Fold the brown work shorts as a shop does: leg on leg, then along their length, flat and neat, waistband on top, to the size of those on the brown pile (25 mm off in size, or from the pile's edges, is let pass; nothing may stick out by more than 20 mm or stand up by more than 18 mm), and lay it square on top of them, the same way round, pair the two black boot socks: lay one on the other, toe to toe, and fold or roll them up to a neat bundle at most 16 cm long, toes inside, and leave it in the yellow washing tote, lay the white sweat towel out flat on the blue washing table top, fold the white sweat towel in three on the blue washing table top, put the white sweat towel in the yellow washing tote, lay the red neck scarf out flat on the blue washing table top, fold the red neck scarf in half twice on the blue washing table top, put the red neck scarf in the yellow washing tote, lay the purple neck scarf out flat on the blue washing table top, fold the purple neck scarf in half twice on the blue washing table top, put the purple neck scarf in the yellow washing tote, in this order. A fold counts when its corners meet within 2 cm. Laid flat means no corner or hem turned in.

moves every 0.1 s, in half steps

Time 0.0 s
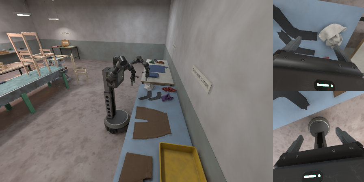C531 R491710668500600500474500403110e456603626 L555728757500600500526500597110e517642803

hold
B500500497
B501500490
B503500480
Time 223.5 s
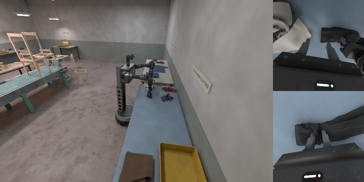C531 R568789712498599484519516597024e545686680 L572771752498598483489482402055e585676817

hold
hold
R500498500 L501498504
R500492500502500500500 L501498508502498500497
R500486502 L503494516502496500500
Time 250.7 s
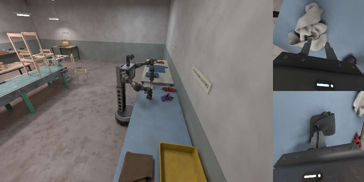C531 R565785684509581558518442579005e509698619 L582760779501600499532499405046e582664834

R500516500494500501500
R500510500
Re502494502
hold
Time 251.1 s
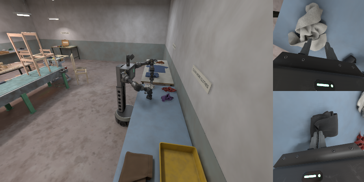C531 R565787684508583556518444581005e510699620 L582760779501600499532499405046e582664834

R500502498498500500500
hold
R500504500
R500504500500500500510
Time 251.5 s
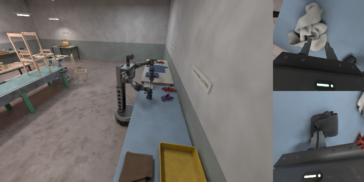C531 R565787684508583555518444581005e511698620 L582760779501600499532499405046e582664834

R500502498500500500506
R498500498498500500513
R497494496
R497488494496500501516
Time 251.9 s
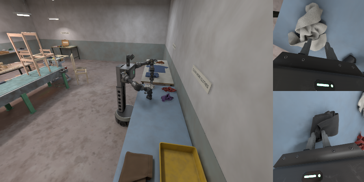C531 R565787683508583555518445581027e510698620 L582760779501600499532499405046e582664834

R496482490492500501500
R498478490488500500503
R498472490484498501500
R497470492480498501505
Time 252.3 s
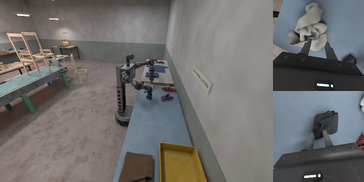C531 R565782681508588547518453586035e511693620 L582760779501600499532499405046e582664834

R498470498476496504500
R499474506472496504504
R502478514472496502500
R503482520476498502503
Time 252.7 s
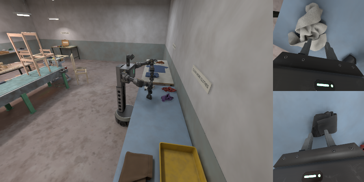C531 R565777683505595530516470594042e517685625 L582760779501600499532499405046e582664834

R501488522480498503500
R501490520484498503500
R503494518486498502500
R503496516490498502500
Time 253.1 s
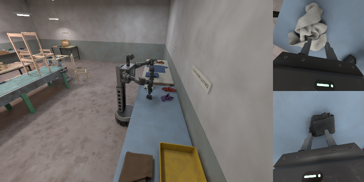C531 R565775686503598519516481597042e524681632 L582760779501600499532499405046e582664834

R502498512494500501500
R499500508496500501500
hold
hold
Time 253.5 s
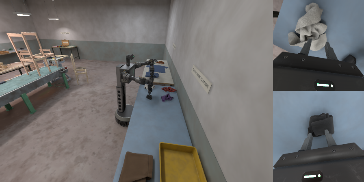C531 R565775688503599517516483597042e526680635 L582760779501600499532499405046e582664834

hold
R500498502 L500500500500498500500
R501500504500498500503 L500500498500494502500
R501500508498498500500 L501500496500490502500
R504500512496498501504 L503502493500486500500
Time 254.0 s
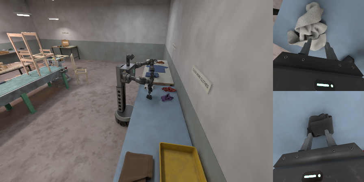C531 R565775689502599516515484598046e527680636 L583760778500600500537500407046e582665834

R504500515494498501500 L505504493502482500500
R505500519494496499500 L505506491500478502497
R504500524494496499500 L506508489500472502500
R504500526492496501503 L506510489500466502500
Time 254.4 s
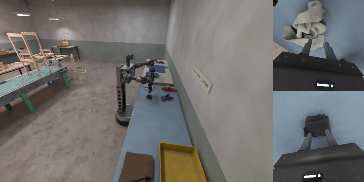C531 R566775693502599512512488599049e530680641 L584762776499600500553501415043e582666832

R506500527490494502500 L506512487500464502500
R506502525490494500500 L506516487500462502497
R504502524492494499500 L506518487500462502500
R503502522492494501504 L504520487500462502500
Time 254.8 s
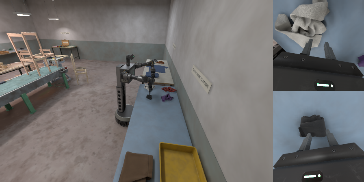C531 R568775698501600505508494600053e535679649 L585765774497600500574502432040e583670829

R505502519490494502500 L502522488500462502500e504514485
R503502518490494500500 L502524489502462502497
R503502516490494500500 L502524489500462502500
R502502512490494500503 L500526490500460502500
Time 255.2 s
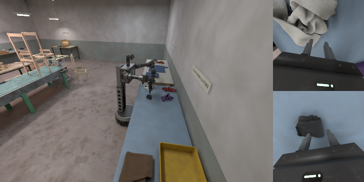C531 R568776702501600498504502600056e538678657 L586770771496600500589504455037e584673826

R502504510490494502500 L498526490500460502500
R501506508490492502500e512492537 L496528490502462502497
R499512504488490500500 L496532490502462502500
R499518504488490500500 L496536490502462502500
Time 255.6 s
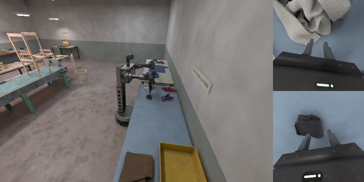C531 R568778703500600490498510600056e541677664 L585777769494600500598506482034e585679824

R498526502490490500500 L497538492500464502500
R500530500490490500500 L497540494500468502500
R500530500492492499500 L498538498502476500500
R498530500 L500536498502486500500
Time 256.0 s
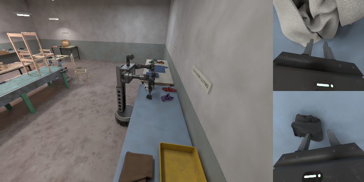C531 R569784704501599484492516598056e543681670 L585785769493600500600507503034e585686822

R498526500 L500530500
R500522498 L500524500
R500516500 L498516500
R500510500 L500510500
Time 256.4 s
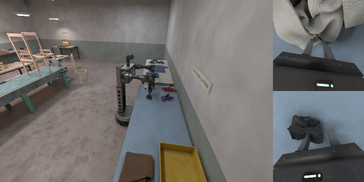C531 R568788704501599484492516598056e543685671 L585789768493600500600507504034e585690821

R500504500
hold
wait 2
R500502500 L500502500
R500504500 L500506500
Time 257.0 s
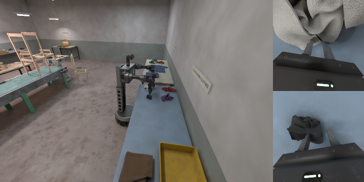C531 R568788703501599484492516598056e543685671 L585790769493600500600507504034e585691821

R500506500 L498508500
R500506498 L498506500
R500506498 L500506500
L500506500
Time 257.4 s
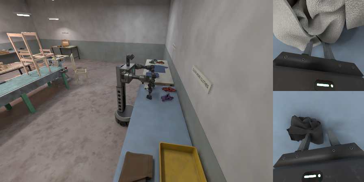C531 R568789703501599484492516598056e543686671 L585791769493600500600507504034e585692821

L500506498
L500504498
R500504500 L500504500
L500504500
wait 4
R500502498500498500492 L500504500500500500494
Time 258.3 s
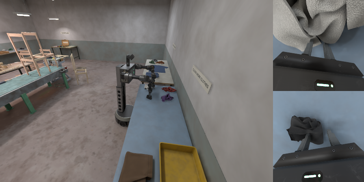C531 R568789703501599484492516598056e543686672 L584792769493600500600507504034e585692821

R501502494498498500500 L498504498498500502500
R501502492496498501484 L494504499499500504490
R502504489494500499500
R501504492492500499491 L496504501501500504495
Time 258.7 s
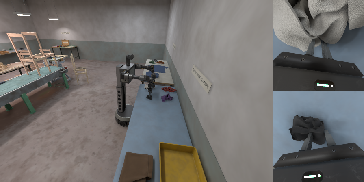C531 R569789702502598481491519598040e543686673 L584792768491600499600509504024e585693821

R501502492 L494504501501500504500
R501502492498500500490 L494504501499500504495
R502502489 L494504499499500506500
R500502490500500500492 L494506499501500508496
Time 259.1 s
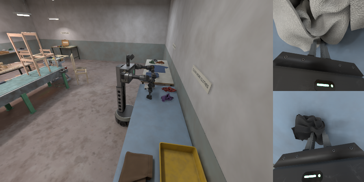C531 R569789700502598478491522597024e543685673 L583792768488599499599512504014e585693822

R500502488 L494504499501500508500
R500504490500500500491 L494504501499500508497
R501504492 L494504501
R499504496500500502494 L496504501500500502495
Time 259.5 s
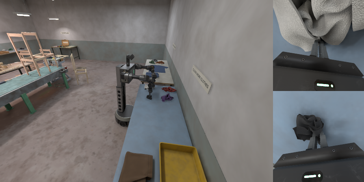C531 R569789698502597478491522597011e543685672 L581792768483599499599517504006e585693822

R499504496500500502494
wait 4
L498506500
hold
hold
R500502498 L498500500
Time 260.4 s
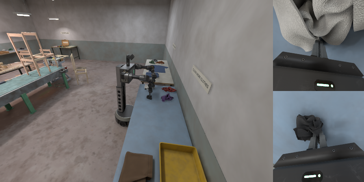C531 R569789698502597478491522597008e543685672 L581792768483599499599517504003e585693821

R500496498 L498492500
R500486498502500500500 L498480502
R500474498502502500500 L498464502500502498500
R497462496502502500500 L496448503
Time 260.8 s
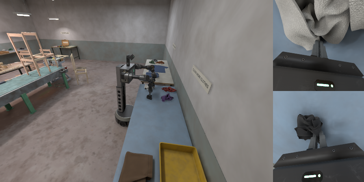C531 R569786698502598479492521597008e543683670 L581788769484599499599516503003e585691823

R497454496504504499500 L497438507500502498500
R497446496504504499500 L497424509501502496500
R499442492504506499500 L496412511501504494500e499422518
R498438488506510499500 L494404515498506490500e493406519
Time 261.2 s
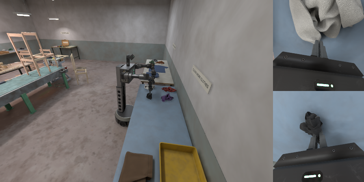C531 R569775697502598481495519598008e541675666 L580772770487599499599513501003e585680826

R497438484508512499500e483444470 L495404517498506488500e488410526
R495440481508512499500e479438473 L493404519500508486500e482408527
R496440476506512501500e477444469 L494402525499508484500e474404528
R498442474506512501500e476454463 L496400525497508484500e471410533
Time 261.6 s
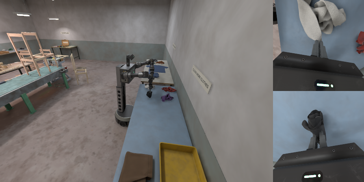C531 R568763693501599486504514599008e537663659 L579752775497600498600502496003e581660832

R496448472508512499500 L496404525498508486500e467422536
R495452470508514499500 L496402523498508486500e459412533
R495456470506514499500 L497404521499508484500e454414530
R495462470506514499500 L499402518499508484500e454426530
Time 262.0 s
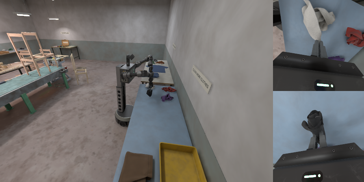C531 R567752687501600491513509599008e532657651 L579732780508600496599491491003e573642840

R494468473506516499500 L503400516497508482500e446424529
R496470472504518499500 L504398514497506480500e438418528
R495472470504522499500 L506400511497506480500e437430526
R495474470502524500500 L506398509497506478500
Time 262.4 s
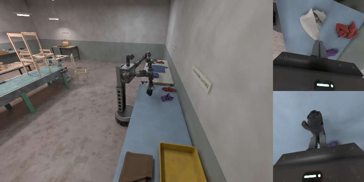C531 R566746681501600494526506596008e527653644 L579711783521597493597478486003e561627846

R493476471502524500500e476478477 L506398509497508478500
R493476471502522500500e477470483 L506398509497506478500e429442525
R493476469502522500500e475474482 L506398509497506478500e425444524
R493478469504522499500 L505396507496506476500e433456523
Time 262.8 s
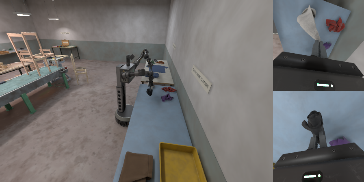C531 R565741675500600496541504591008e522648640 L581690784536593489591463482003e547616852

R493480467504524499500 L505396507497506478500e443470523
R495482468502524500500 L507396505497506478500e447474521
R495486466502522500500 L507398505497506478500e448476516
R493488469502522500500 L505400505497506478500
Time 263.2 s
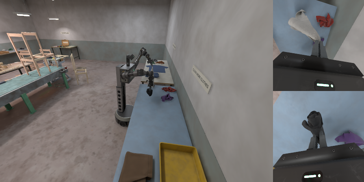C531 R564737668500600498556502583008e517647635 L582668786549586485583449480003e535610857

R491490471502520500500 L503404506497506478500
R494492473502518500500 L504412501497506480500
R494494475502516500500 L504428501497504484500
R497498480502514500500 L504444499498504488500
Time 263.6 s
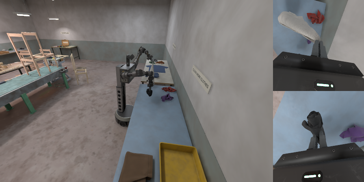C531 R562736662500600499566500575008e513647631 L582651786559578480575438478003e528607859

R497500484500510500500 L504454501498502488500e476488502
R498500490500506500500 L502468502
R497498494500504500500 L500480502499502496500
L500492500
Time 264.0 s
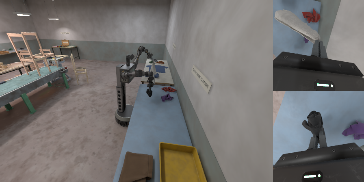C531 R562736660500600500570500571008e512648629 L583643787563575479572434477003e525606859

R500500500500502500500 L500498500500500498500
hold
hold
hold
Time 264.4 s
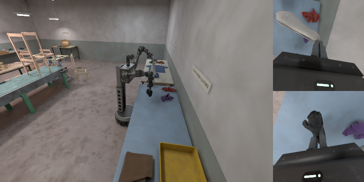C531 R562736660500600500570500571008e512648629 L583643786563575479571433477003e525606859

hold
hold
hold
hold
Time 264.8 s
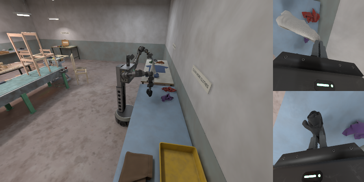C531 R562736660500600500570500571008e512648629 L583643787563575479571433477003e525606859

hold
hold
hold
hold
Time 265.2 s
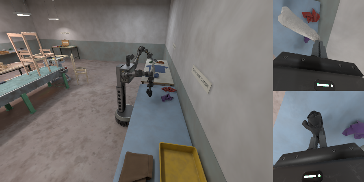C531 R562736660500600500570500571008e512648629 L583643786563575479571433477003e525606859

hold
hold
hold
hold
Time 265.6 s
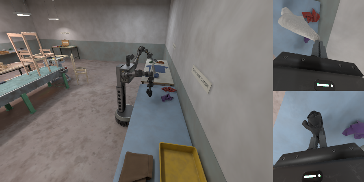C531 R562736660500600500570500571008e512648629 L583643787563575479571433477003e525606859

hold
hold
hold
hold
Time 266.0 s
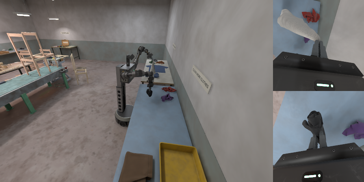C531 R562736660500600500570500571008e512648629 L583643787563575479571433477003e525606859

hold
hold
hold
hold
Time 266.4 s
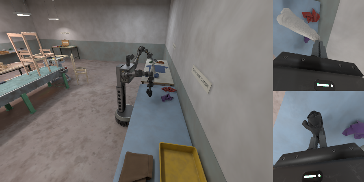C531 R562736660500600500570500571008e512648629 L583643787563575479571433477003e525606859

hold
hold
hold
hold
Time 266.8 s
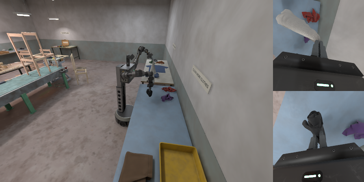C531 R562736660500600500570500571008e512648629 L583643787563575479571433477003e525606859

hold
hold
hold
hold
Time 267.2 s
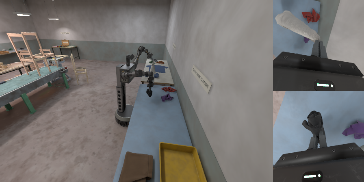C531 R562736660500600500570500571008e512648629 L583643787563575479571433477003e525606859

hold
hold
hold
hold
